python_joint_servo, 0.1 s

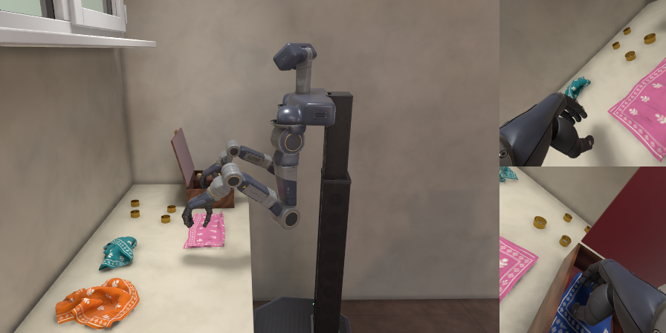R joints 56 17 -72 111 5 -80 19, 466 -162 882, 0 0 -100, 100 4 0, 41, tips 15 19 124, 21 75 125, 4 75 125, -13 75 122, -27 78 109. L joints 25 4 11 124 23 -91 -29, 396 324 932, 9 0 -100, -100 2 -9, 35, tips 15 -22 124, 21 -71 125, 4 -72 125, -12 -72 122, -28 -74 109. Torso joints 612. Base. Camera 42 1574 1542, 12 -95 -29, -99 -13 0
right.servo_j([0.977, 0.300, -1.253, 1.936, 0.095, -1.398, 0.325])
right.gripper.move(0.041)
right.move_thumb(0.015, 0.019, 0.124)
right.move_index(0.021, 0.075, 0.125)
right.move_middle(0.004, 0.075, 0.125)
right.move_ring(-0.013, 0.075, 0.122)
right.move_little(-0.027, 0.078, 0.109)
left.servo_j([0.441, 0.063, 0.185, 2.158, 0.405, -1.593, -0.512])
left.gripper.move(0.035)
left.move_thumb(0.015, -0.022, 0.124)
left.move_index(0.021, -0.071, 0.125)
left.move_middle(0.004, -0.072, 0.125)
left.move_ring(-0.012, -0.072, 0.122)
left.move_little(-0.028, -0.074, 0.109)
torso.move(0.612)
base.move(0.000, 0.000, 0.000)

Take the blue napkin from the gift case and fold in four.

right.servo_j([0.992, 0.274, -1.260, 1.921, 0.069, -1.377, 0.323])
right.gripper.move(0.046)
right.move_thumb(0.015, 0.016, 0.124)
right.move_index(0.021, 0.077, 0.125)
right.move_middle(0.004, 0.077, 0.125)
right.move_ring(-0.013, 0.078, 0.122)
right.move_little(-0.027, 0.080, 0.109)
left.gripper.move(0.034)
left.move_thumb(0.015, -0.021, 0.124)
left.move_index(0.022, -0.071, 0.126)
left.move_little(-0.027, -0.074, 0.109)
